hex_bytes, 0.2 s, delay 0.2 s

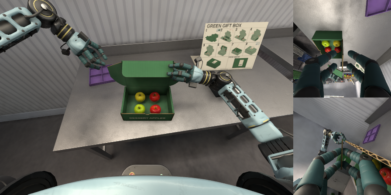R 105 328 382, -98 -10 19, 0 88 47, 0, tips 19 -6 130, 19 6 130, -19 5 130, -19 -8 131. L -207 311 422, 56 83 1, 0 -1 100, 25, tips 19 21 131, 19 -21 131, -19 -20 131, -19 20 131. Base. Head 0 54. Camera 561, 0 81 59, 100 0 0

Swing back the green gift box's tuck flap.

81576180073D804B88F9F80078E81C80088F82780088A829800757827800800800800800800C49800800800800800800800800800800800800800800800800800
